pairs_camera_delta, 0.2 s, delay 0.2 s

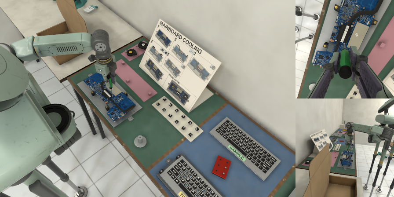R -183 -80 1079, 0 59 81, 45 -72 52, 20. Base. Camera 974, 0 -59 -81

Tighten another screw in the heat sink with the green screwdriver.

position x=+0 y=+2 z=+3 rotation rx=+0.0 ry=+1.2 rz=+1.7 grip=-20 | base forward=+0 left=+0 turn_left=+0.0
